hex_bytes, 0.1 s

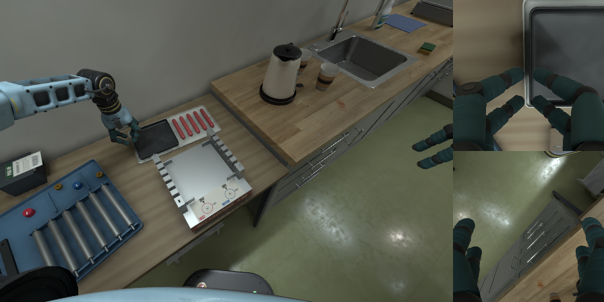R 403 277 176, 0 100 1, -96 0 29, 112, tips 19 -66 131, 19 66 131, -19 66 131, -19 -66 131. L -345 539 450, 0 100 -1, 88 0 48, 8, tips 19 12 130, 19 -12 130, -19 -12 130, -19 12 130. Base. Camera 1346, 0 81 59, 100 0 0

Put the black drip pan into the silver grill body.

8008008008008008000008008008008008008008008008008008008007FB8068027FB7EC7F4F1580085682180078C83680078C836800874836800800800
